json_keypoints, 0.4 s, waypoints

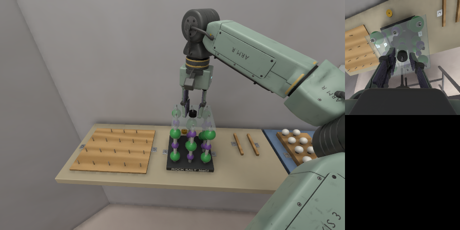R 682 -18 208, 0 0 -100, -27 -96 0, 35. Camera 243 8 500, 81 8 -58, 9 -100 0
{"arm": {"points": [681.4, -17.6, 327.7, 689.2, 8.5, 207.7, 674.5, -44.2, 207.8]}}

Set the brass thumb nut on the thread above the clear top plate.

{"arm": {"points": [686.4, -16.8, 350.7, 697.2, 8.3, 230.7, 676.5, -42.4, 230.7]}}
